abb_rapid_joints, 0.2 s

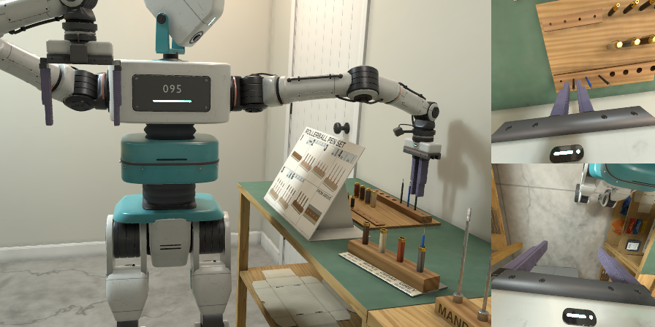R joints 125 49 -90 113 -57 105 -112, 350 -200 351, 0 0 -100, 0 100 0, 128. L joints 108 58 100 62 -111 -72 -21, 86 781 94, 0 0 -100, -100 -7 0, 18. Torso joints 389. Base. Camera 1437 -66 486, -96 20 -21, 20 98 3
T_ROB_R: MoveAbsJ [125.4,48.7,-89.6,112.7,-57.2,105.0,-111.5], vmax, fine, tool0;
T_ROB_R: g_MoveTo 128.0;
T_ROB_L: MoveAbsJ [108.0,57.5,100.5,62.3,-111.3,-72.4,-21.5], vmax, fine, tool0;
T_ROB_L: g_MoveTo 17.6;
Set_torso [389.3];
Set_base [0.0,0.0,0.0];

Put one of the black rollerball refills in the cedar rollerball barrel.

T_ROB_L: MoveAbsJ [107.8,57.6,100.7,62.2,-111.2,-72.3,-21.5], vmax, fine, tool0;
T_ROB_L: g_MoveTo 0.0;
Set_base [0.2,0.0,0.0];
